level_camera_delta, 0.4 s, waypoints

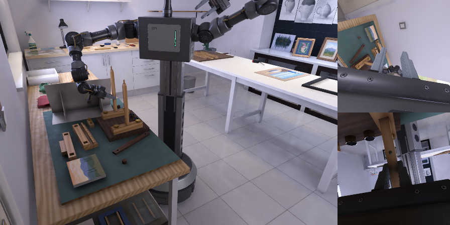R -363 555 1379, 74 50 44, -51 0 86, 19. L 136 18 1025, -75 50 -43, -61 -78 15, 34. Base. Camera 736, 1 43 90, 100 -1 0

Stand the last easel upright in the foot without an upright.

R500503501500500499481 L500500500500500501500 B500500500
